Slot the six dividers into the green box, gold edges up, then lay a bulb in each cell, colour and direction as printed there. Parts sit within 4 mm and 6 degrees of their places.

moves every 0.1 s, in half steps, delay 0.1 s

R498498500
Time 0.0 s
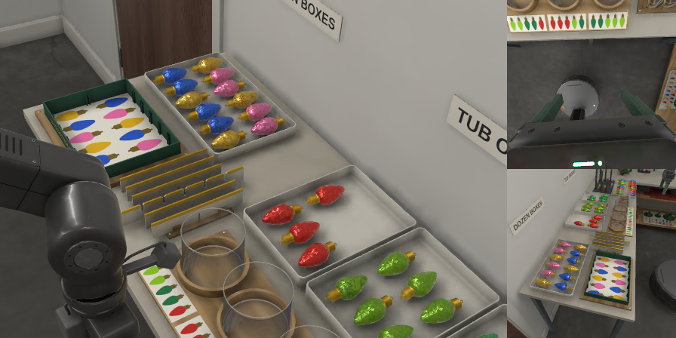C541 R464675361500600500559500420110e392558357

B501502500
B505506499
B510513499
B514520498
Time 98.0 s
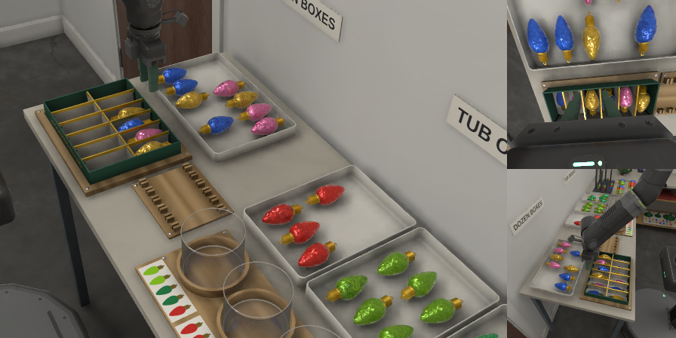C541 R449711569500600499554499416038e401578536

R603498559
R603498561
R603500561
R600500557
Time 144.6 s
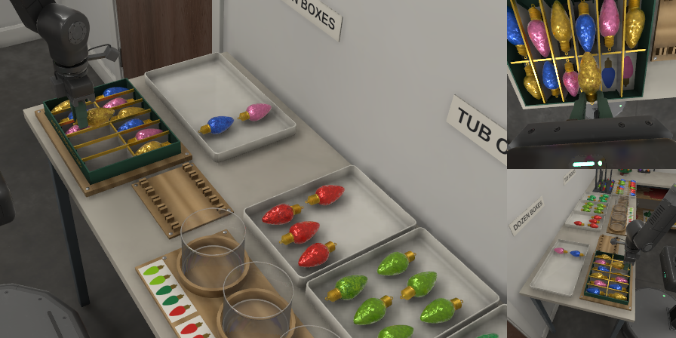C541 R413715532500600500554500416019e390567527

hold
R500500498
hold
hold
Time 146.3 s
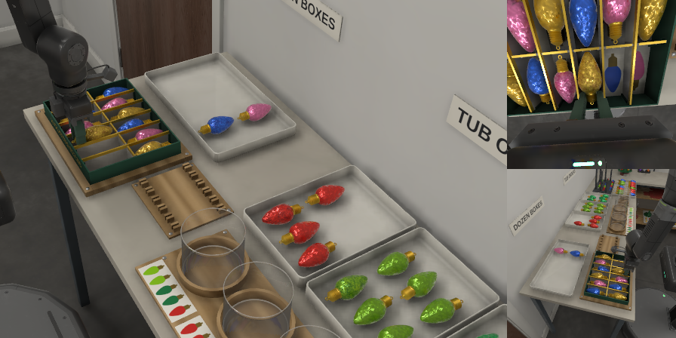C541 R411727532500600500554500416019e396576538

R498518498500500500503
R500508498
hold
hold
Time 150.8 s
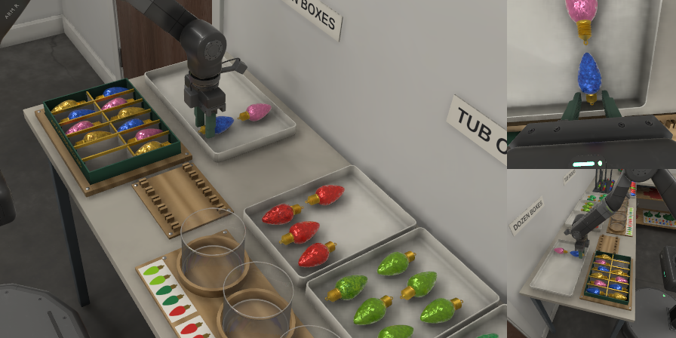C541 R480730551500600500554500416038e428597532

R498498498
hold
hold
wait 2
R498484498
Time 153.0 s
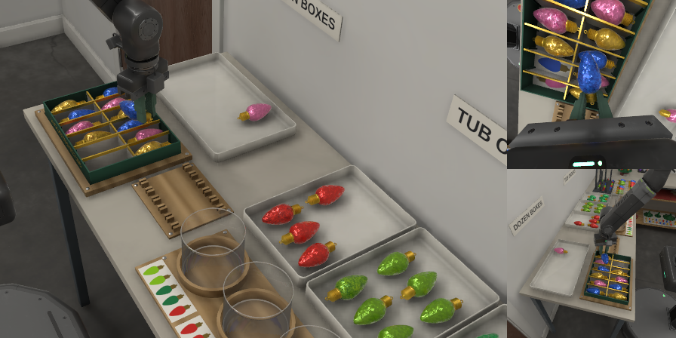C541 R447713537500600500548500588019e407573522

R440502476500394500500
R442506475500398500500
R447510477500404500500
R461516481500430500500
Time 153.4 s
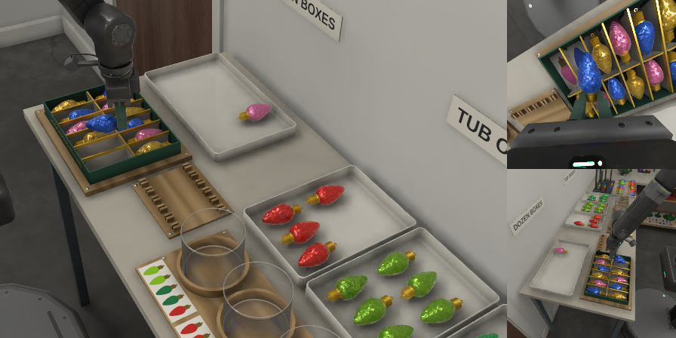C541 R435714532500600500472500596019e402569522

R478520489500458500500
R489514495500480502500
R496504499
hold
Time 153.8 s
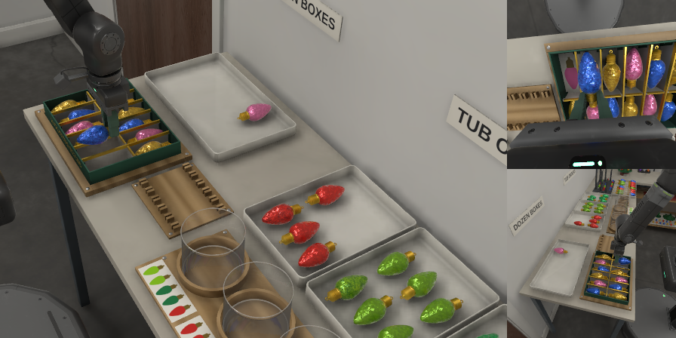C541 R431717530500600500446500584019e402571524

hold
R500512498
R498526498
R498534500500500498500
R500536500
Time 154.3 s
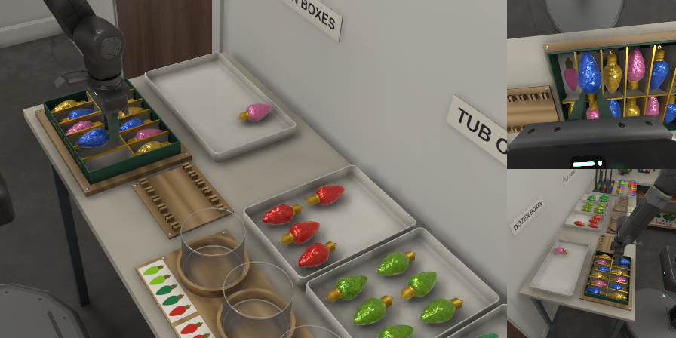C541 R431720529499600500446500584019e404573526

R500534498
R500530498
R498524498
R498518498500500500503
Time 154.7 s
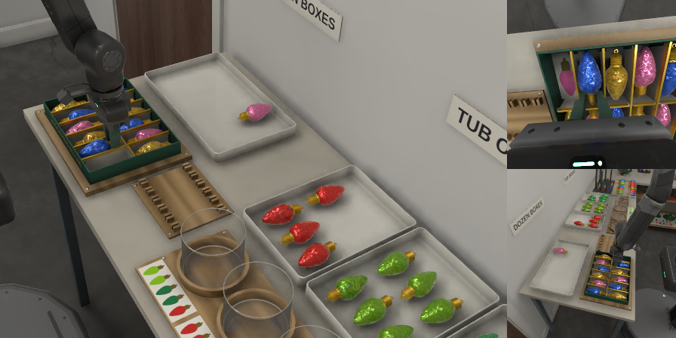C541 R431727530500600500446500584019e409579531

hold
hold
hold
hold
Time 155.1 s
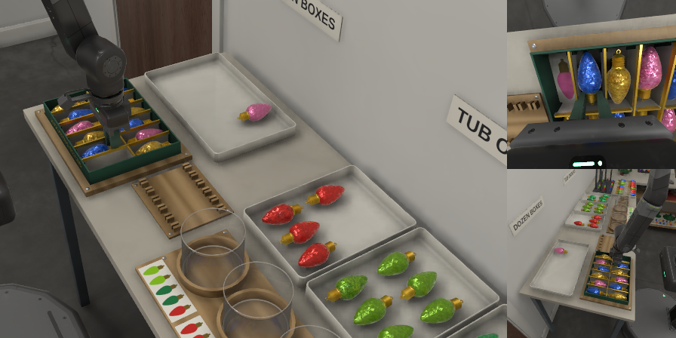C541 R431730530500600500446500584019e410581533

R500500500
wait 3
R498484498
R498468498
R498452498
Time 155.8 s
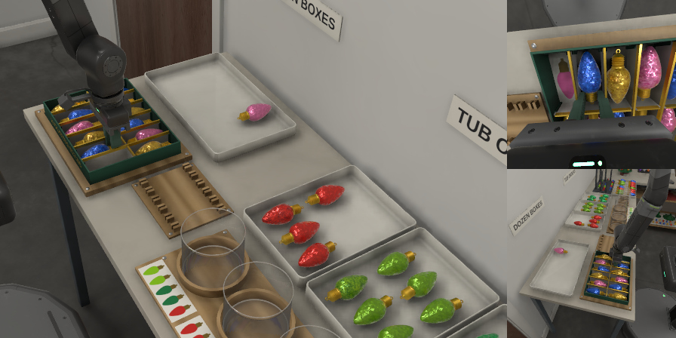C541 R431729530500600500446500584022e410580532

R502442500500504500500
R517440508500522500500
R537446517500546500516
R558460529500574500500
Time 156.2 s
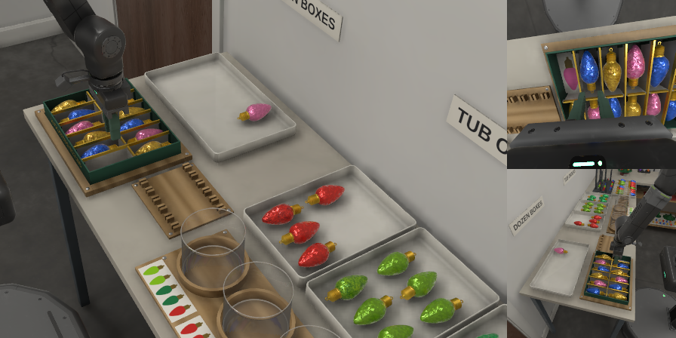C541 R432717530500600500452500588022e403571524

R575476537500596500500
R582490540500604500500
R584496539500606500500
R584498539500606500500
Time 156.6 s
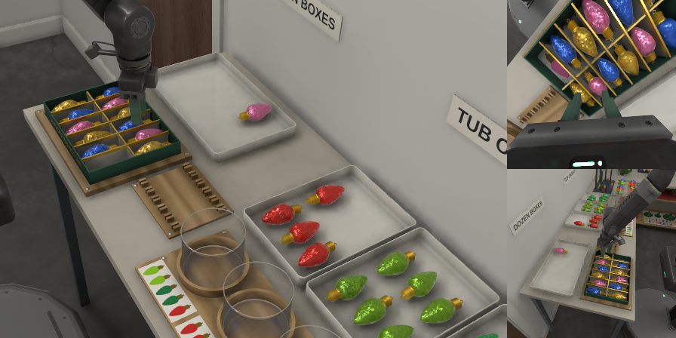C541 R447712538500600500515500599038e406572522

R584498541502606498500
R582498542500606498500
R582498540500606500500
R582498540500608500500
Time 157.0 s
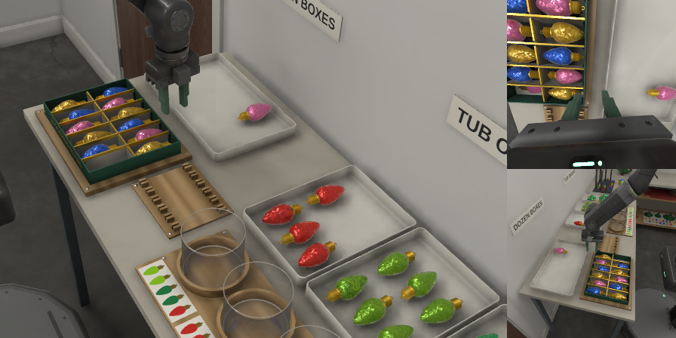C541 R466711547500600500582500558038e414579526

R582498540500608500500
R582500540502606498500
R582502540502606498500
R582506540500604500500
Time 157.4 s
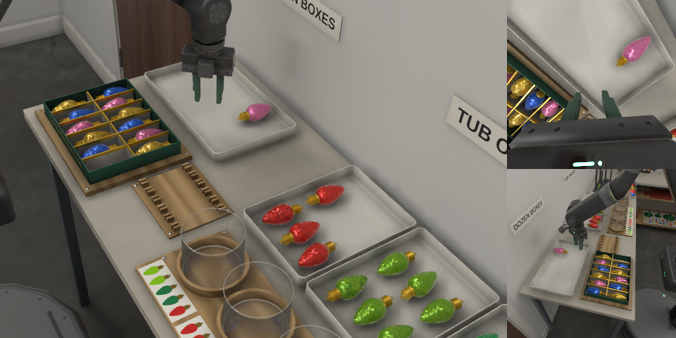C541 R484711556500600500598500481038e423589529

R578512538500598500500
R558522529500576498500
R537530517502550498500
R517530508502526500500
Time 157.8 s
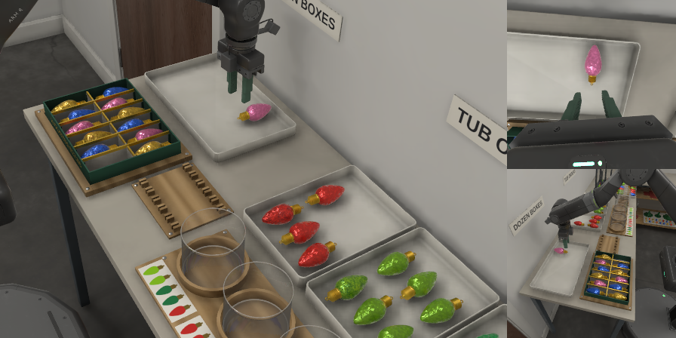C541 R501714564500600499563500422038e431602533

R504524501
R498514500
R498508498
hold
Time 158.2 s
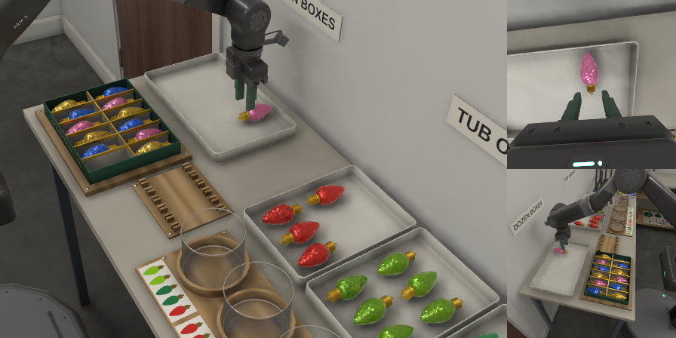C541 R503720565500600500553500415038e434607535

hold
R498498500
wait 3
R498512500
R498526500
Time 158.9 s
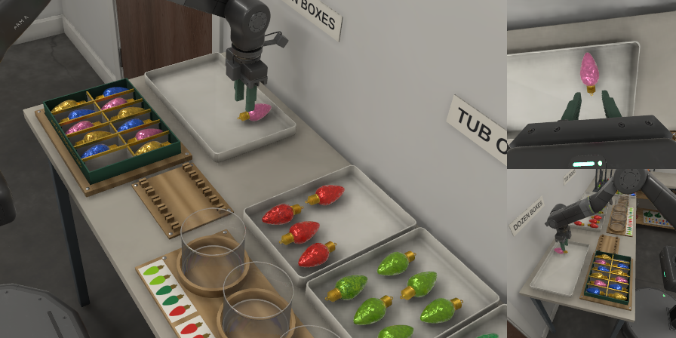C541 R503721565500600500554500416038e434607535

R498532500
R498530500
R498526500500498498500
R498520498
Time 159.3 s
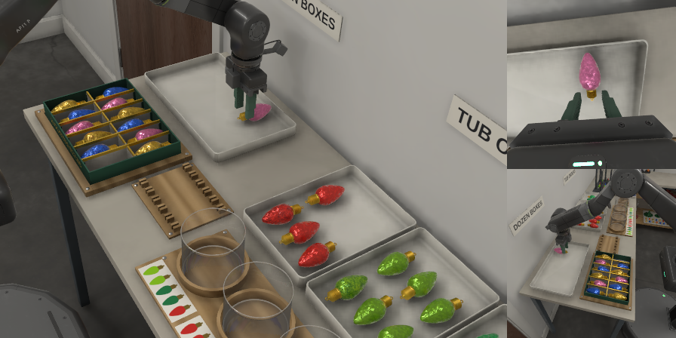C541 R503727565500600500554500416038e435611536

R498510498500500500500
hold
hold
R498498498500500500479
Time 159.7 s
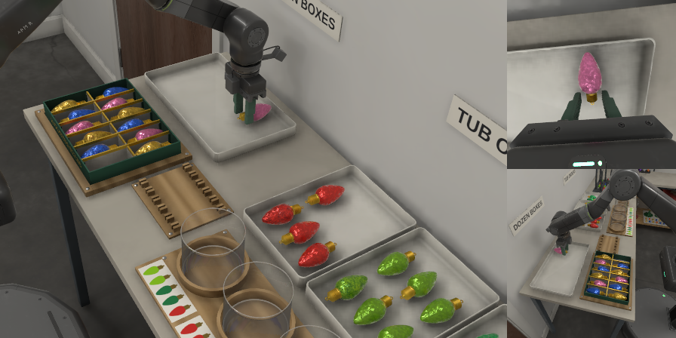C541 R503730565500600500554500416038e436613537

hold
hold
hold
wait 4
R500484500
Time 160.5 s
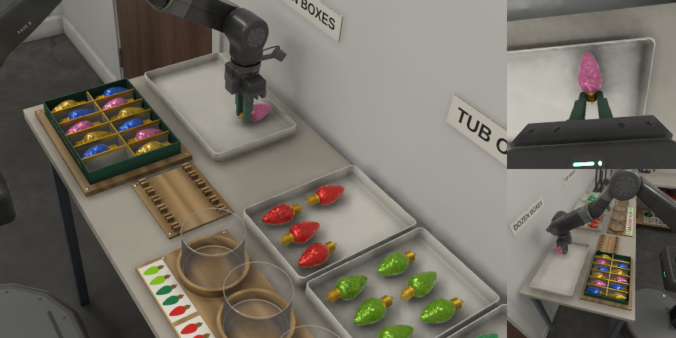C541 R503730565500600500554500416019e436613537

R500466500
R498448498
R493440495
R480442484
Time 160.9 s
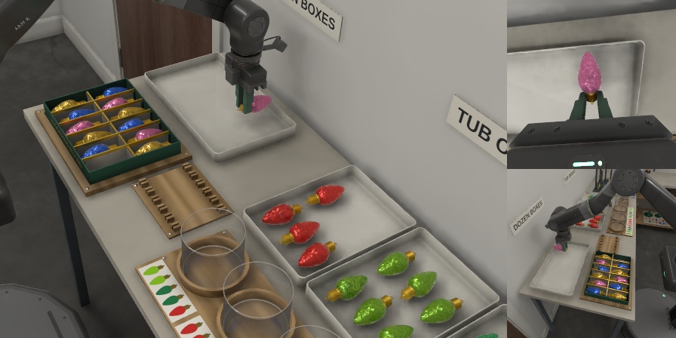C541 R502722565500600500554500416019e434609536

R458452471
R434466454
R414480441
R402490432
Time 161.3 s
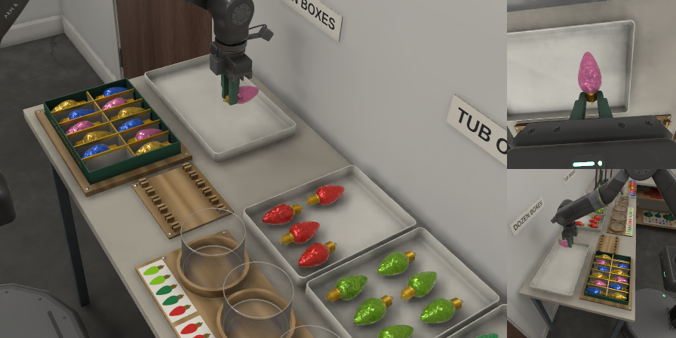C541 R492713558500600500554500416019e428596531

R398494429
R396498429
R396498429
R396498427
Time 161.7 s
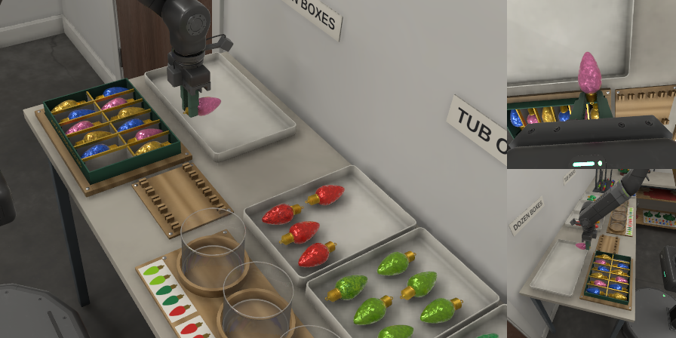C541 R470713543500600500554500416019e418581524

R398500427
R398500429
R398500431
R405500434
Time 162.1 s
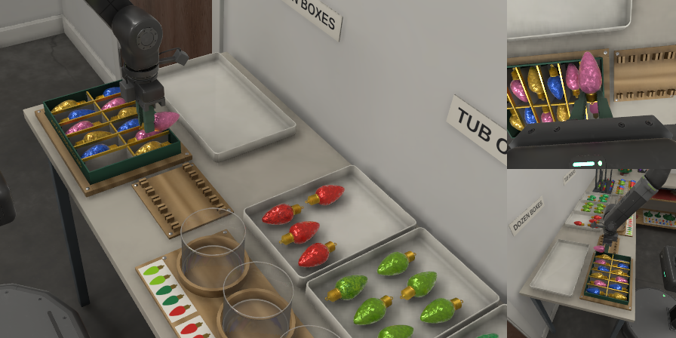C541 R447713527500600500554500416019e409572518

R413502439
R425506447
R434512456
R454518470
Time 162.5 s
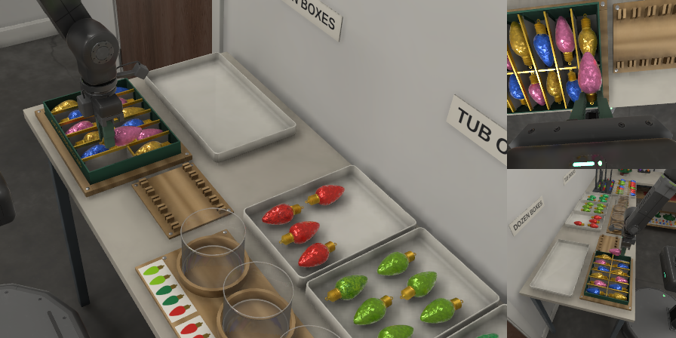C541 R429714515500600500554500416019e403567514

R473520481
R489512491
R496504497
hold
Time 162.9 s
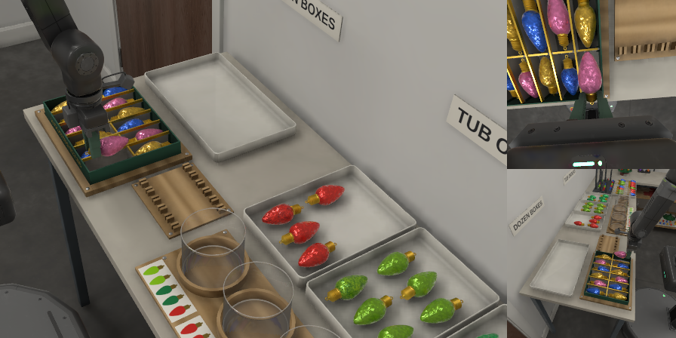C541 R424717511500600500554500416019e404568516

hold
R500512500
R498526500
R500536500
R500538498
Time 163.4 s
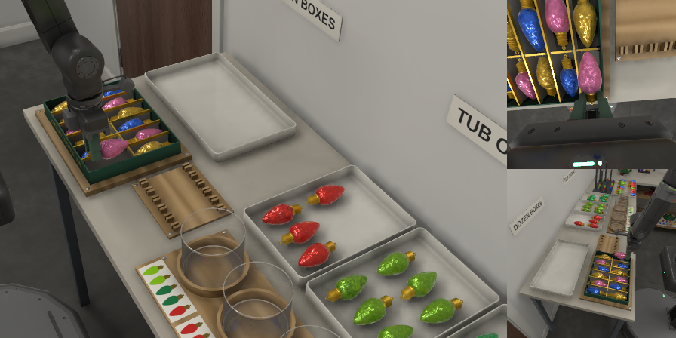C541 R424719511500600500554500416019e407571519

R498534498
R498528498
R498524500
R500518498500502500503
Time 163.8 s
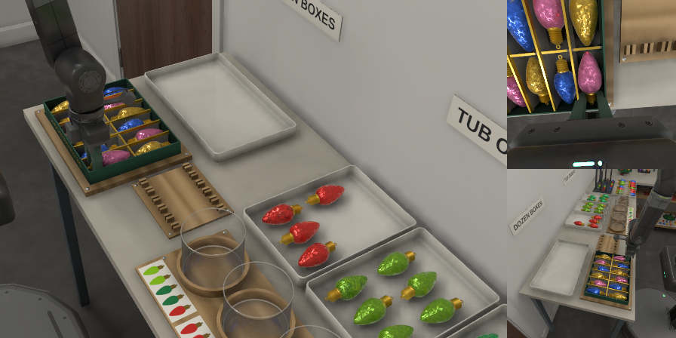C541 R424728511500600500554500416019e414578524

R500508498
hold
R498500500
hold
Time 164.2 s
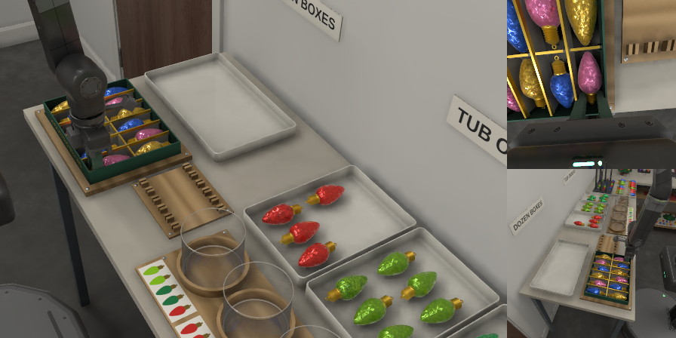C541 R424730511500600500553500415022e416580525

hold
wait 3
R498484498
R498470498
R498452498
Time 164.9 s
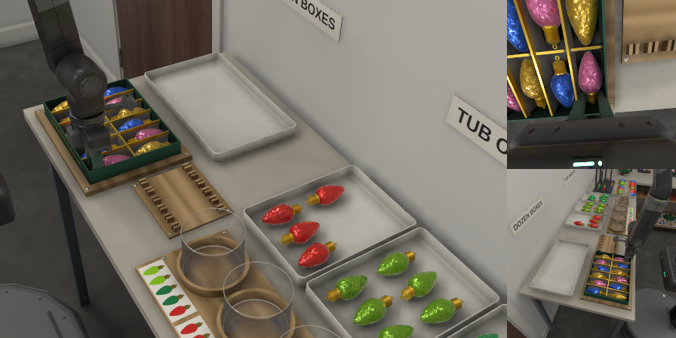C541 R424729511500600500553500416022e415579525

R502438498
R509424491
R522418481
R538424467
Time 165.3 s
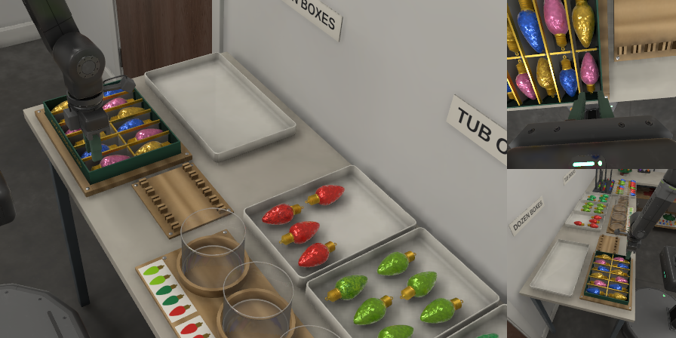C541 R425716511500600500554500416022e404567515

R553434455500500500538
R566444447
R571452442
R567464445
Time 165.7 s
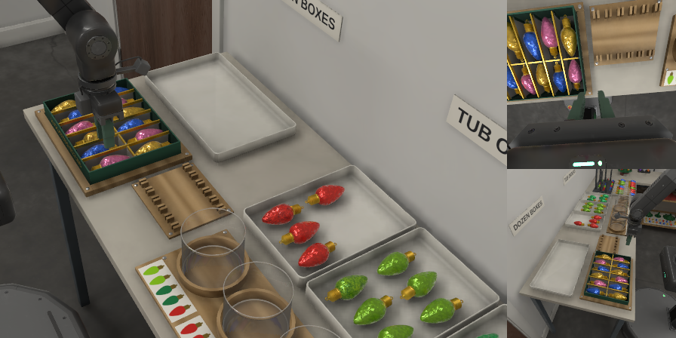C541 R436701502500600500553500415034e396559499

R560472452
R546480464
R529488476
R513494488
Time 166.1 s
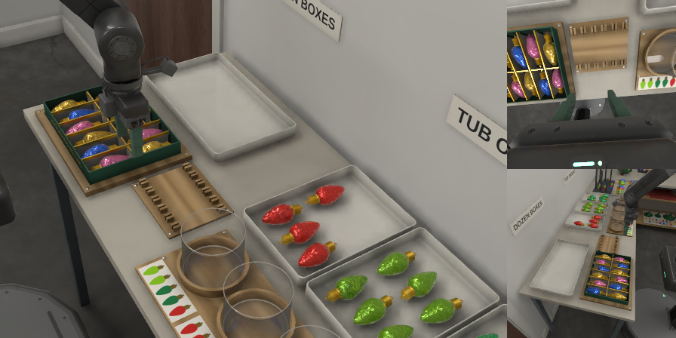C541 R449695491500600500553501416060e398559492

hold
hold
hold
hold
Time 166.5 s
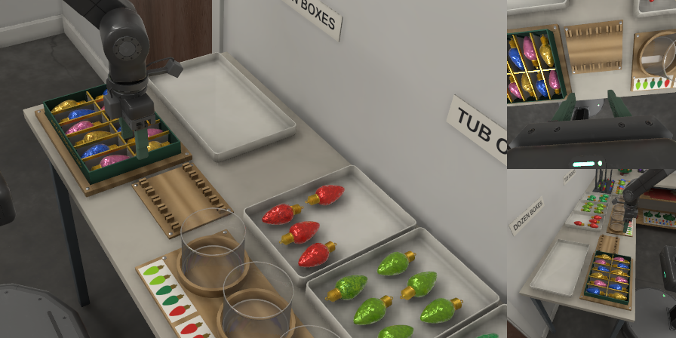C541 R451694490500600500553500416060e399559491

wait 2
R496500503
hold
R498498500
hold
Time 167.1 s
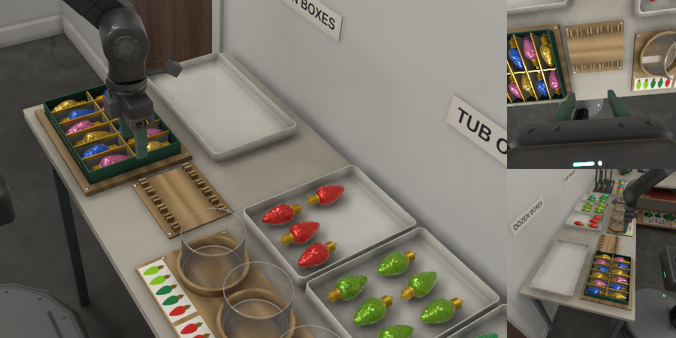C541 R451694490500600500554500416060e399559491

hold
hold
hold
hold
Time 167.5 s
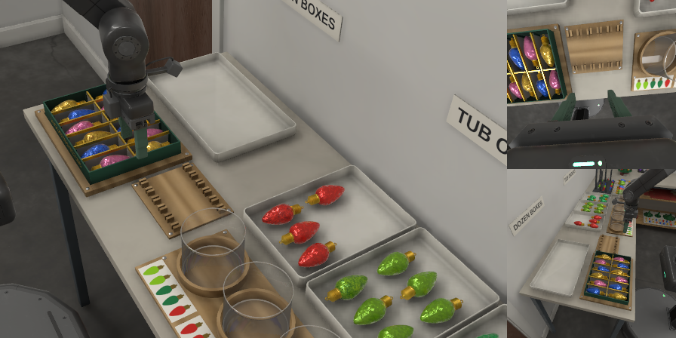C541 R451694490500600500553500416060e399559491

hold
hold
hold
hold
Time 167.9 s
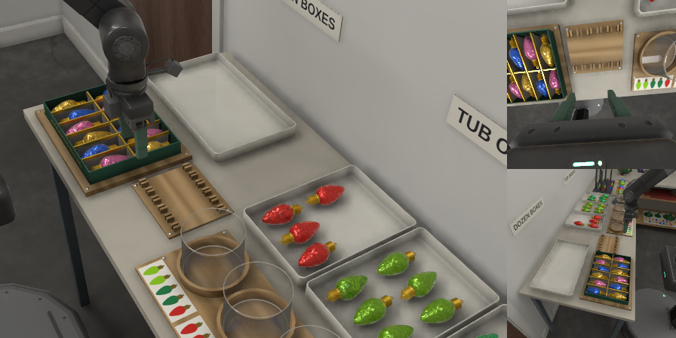C541 R451694490500600500553500415060e399559491

done
